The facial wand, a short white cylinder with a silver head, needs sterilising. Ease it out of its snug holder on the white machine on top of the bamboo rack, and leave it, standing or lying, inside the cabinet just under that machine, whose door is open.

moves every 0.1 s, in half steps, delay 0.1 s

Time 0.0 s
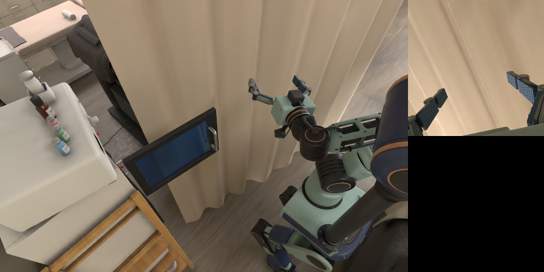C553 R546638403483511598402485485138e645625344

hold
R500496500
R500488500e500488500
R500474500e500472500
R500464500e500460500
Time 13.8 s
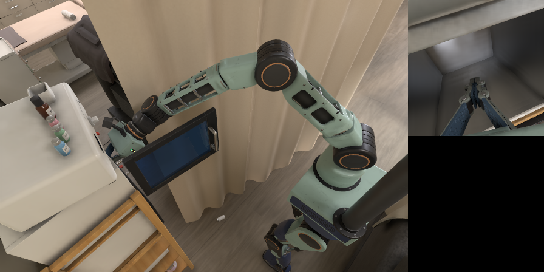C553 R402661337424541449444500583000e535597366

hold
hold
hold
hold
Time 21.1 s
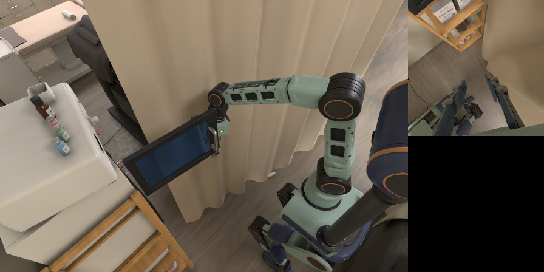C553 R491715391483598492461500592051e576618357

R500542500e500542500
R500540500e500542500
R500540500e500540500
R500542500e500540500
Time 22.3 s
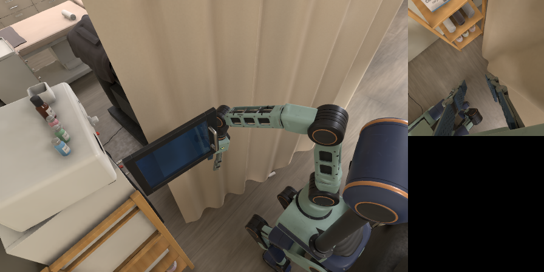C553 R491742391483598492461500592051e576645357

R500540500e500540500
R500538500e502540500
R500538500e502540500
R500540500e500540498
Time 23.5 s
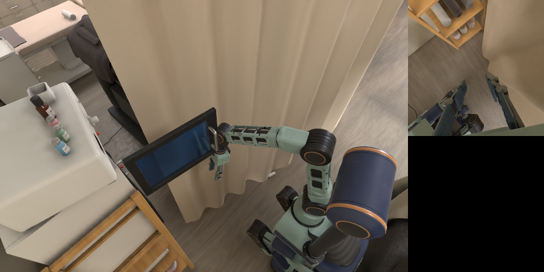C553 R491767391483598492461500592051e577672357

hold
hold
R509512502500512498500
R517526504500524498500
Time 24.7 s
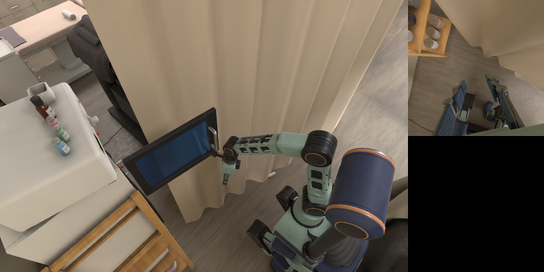C553 R506789394488599500527503596051e578673356

R543560509498556492500
R541558509499554494500
R539554508499548494500
R532544505499540494500
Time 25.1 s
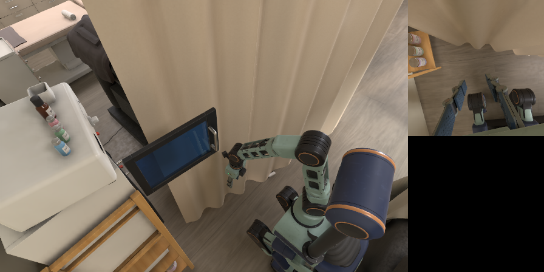C553 R515803396494600502565502576051e573674357

R523532503499530496500
R515522503502520498500
R511512502502510498500
hold
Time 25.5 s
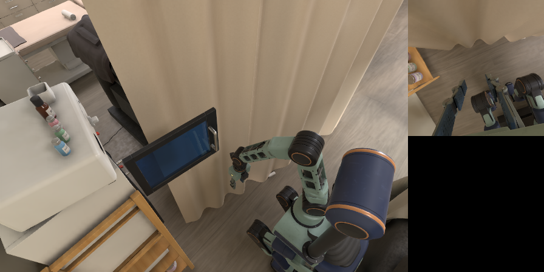C553 R521810397498600503581500558051e569675358

hold
R498500500500500500500
hold
R500510500e497510497
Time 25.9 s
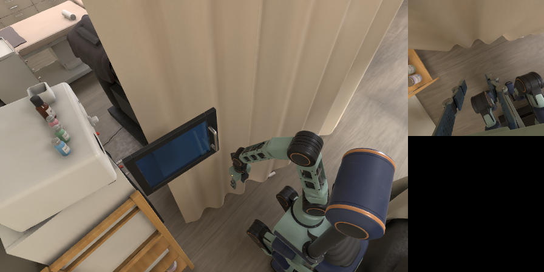C553 R521811397498600503582500557051e568675358

R500526500e499526496
R500536498e502538500
R500534500e502536500
R500522500e500524500
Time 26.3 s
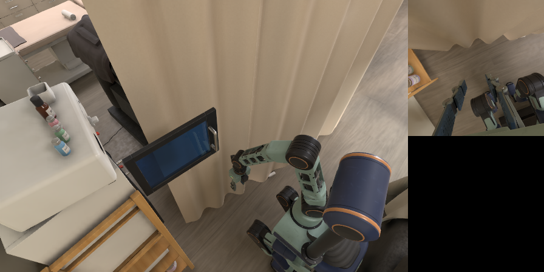C553 R521817397498600503582500557051e568680358

hold
hold
hold
hold
R515502513500502500540
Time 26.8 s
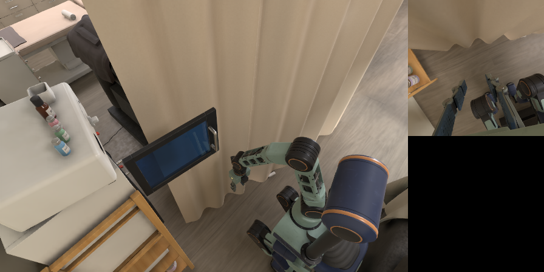C553 R521818397498600503582500557051e568683358

R533504527500504500540
R549506542500506500540
R561508552500508500538
R572510562500510502500
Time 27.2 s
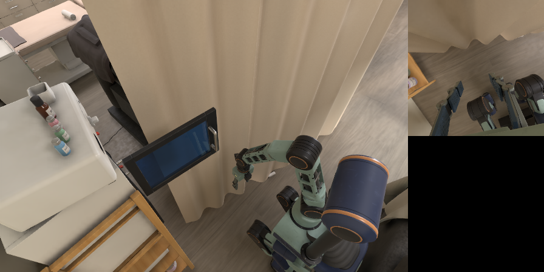C553 R527819402498600503584500555075e570683360

R574510565502512502500
R577512566502512500500
R579514566502510500500
R580520564502510500500
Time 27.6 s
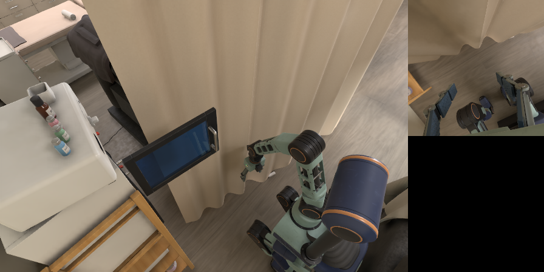C553 R544821416497600504588501547100e573683366

R579526560502510500500
R577534556502508500500
R578540556502506500500
R577546550502506498500
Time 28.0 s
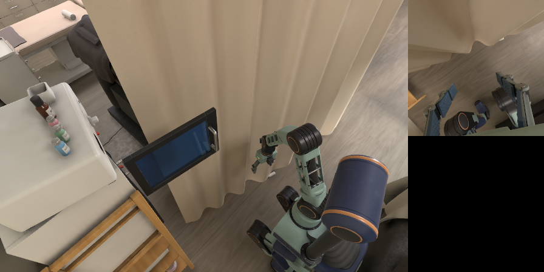C553 R561827429497600504591501541100e574686377

R576550546502506500500
R574552545502506500500
R574558547502504500500
R567564542504504501500
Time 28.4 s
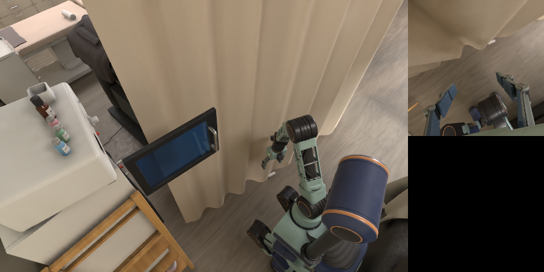C553 R578838440497600505593501537100e577692393

R560568539504504501500
R554576539504502501500
R547582534506502501500
R538586530509502502500
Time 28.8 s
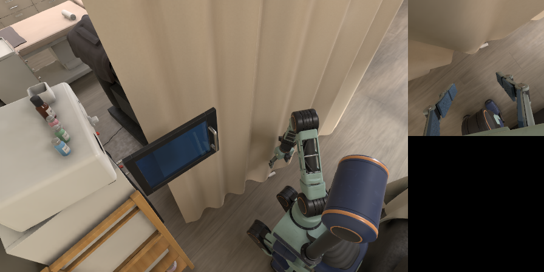C553 R592854449497600507594501535100e588703411

R529590528509500504500
R522594526509500504500
R516596523509498502500
R513598522509498502500
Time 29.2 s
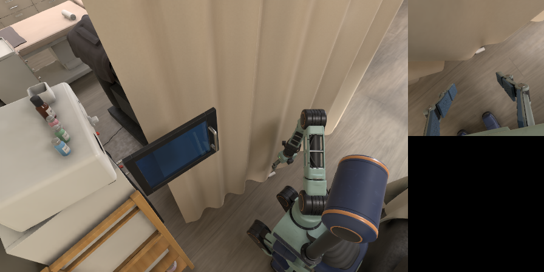C553 R600874455495599512594501535100e604720425

R511598522509498504500
R511598522509498504500
R511596522509500504500e571608514
R513600522509500504500e571608504
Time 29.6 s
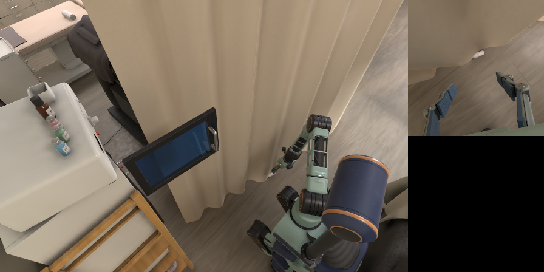C553 R603896460493598517593500537100e618741432

R515600521511498504500e559612499
R513600522511498504500e550612493
R511594522509498504500e542608486
R510586518507498503500e533598482
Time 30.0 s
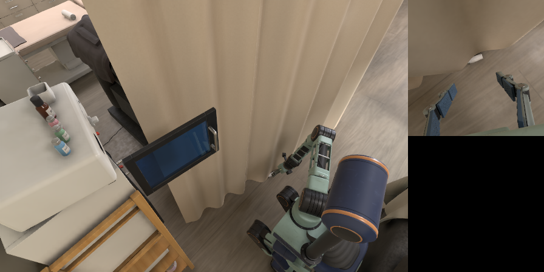C553 R606918465490597523593500537100e630766433

R508570517507498503500e521582483
R507554513506500501500
R504536507504500501500
R503518503
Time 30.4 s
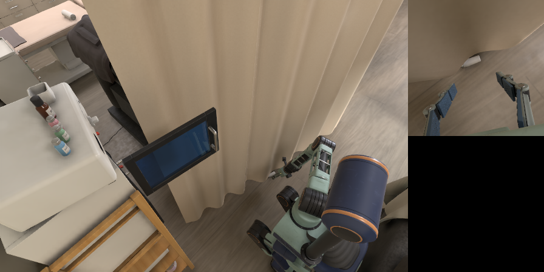C553 R608934468488596527592500538100e634784430

R500506502
hold
hold
R498516502502498502500
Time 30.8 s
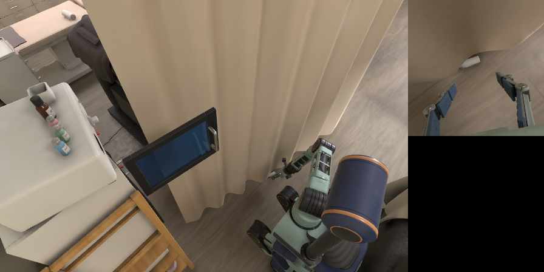C553 R609937469488595528592500539100e635787429

R495536507504496501500
R492552510507492503500
R491556512507492503500
R491558512507492503500
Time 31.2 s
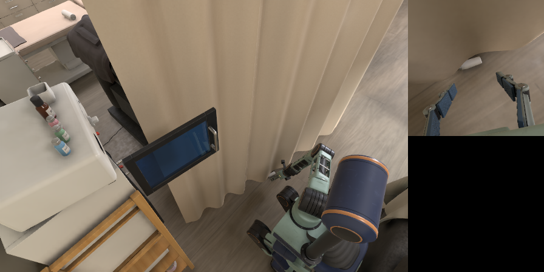C553 R607945470485594530591501542100e635795426

R489554515507492503500
R488542521507496503500
R485530526504498501500
R483520526502498502500
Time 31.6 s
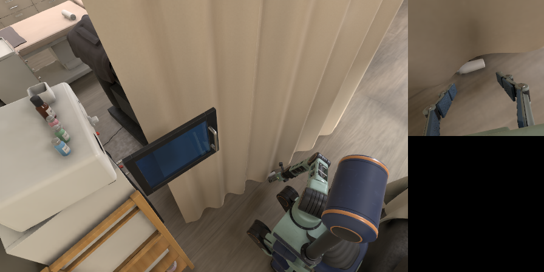C553 R605956474482593533588500547100e633809421

R485512526
R485508526
R487504525
R489504523
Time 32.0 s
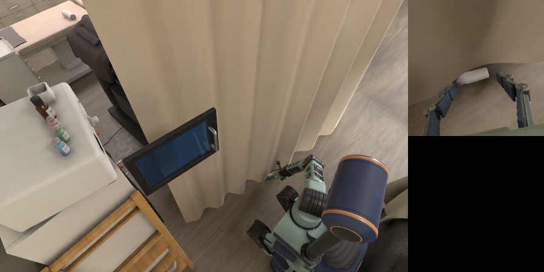C553 R601959480481592534588501547100e626815421

R488504519
hold
R499500504
R500500502
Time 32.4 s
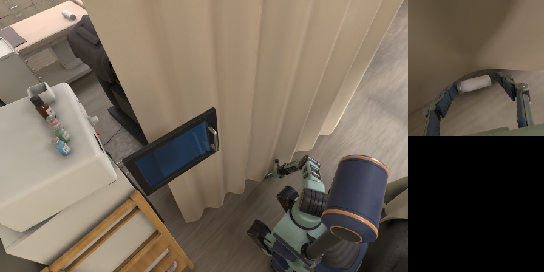C553 R599959483481592534588501547100e622816421

hold
hold
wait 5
R498496498500500500460
R495494497500500500460
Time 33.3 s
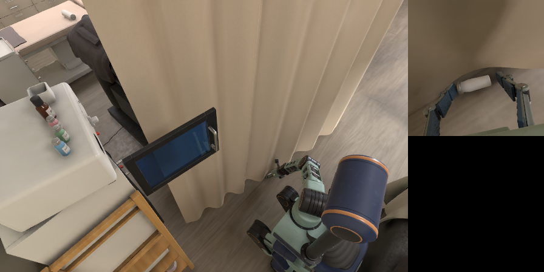C553 R599959484481592534588500547100e622817421

R498496498500500500460
R500498500500500500460
R500500500500500500460
R500500500500500500490
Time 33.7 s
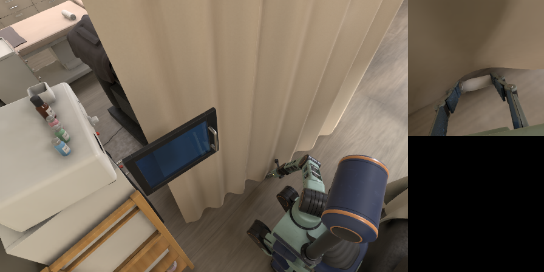C553 R599958483481592534588500547074e622815422

R500500500500500500490
R502498498500500500490
R506490488
R511480477
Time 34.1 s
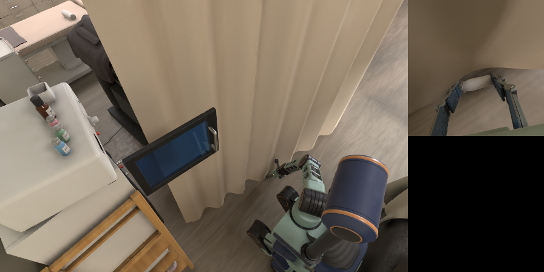C553 R599958483481592534588500547073e622815422

R516474470
R521468464
R521454464
R519442465498500498500
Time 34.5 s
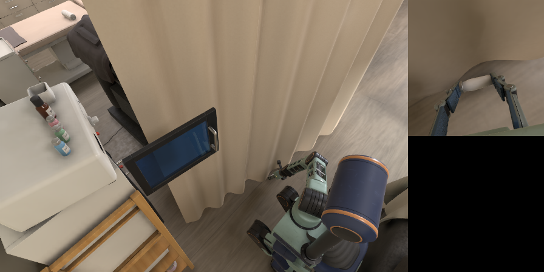C553 R602953477482592534588500547073e632808422

R517434467495502497500
R518428469493502497500e528418514
R515432474494502499500e525426509
R511440477496502499500
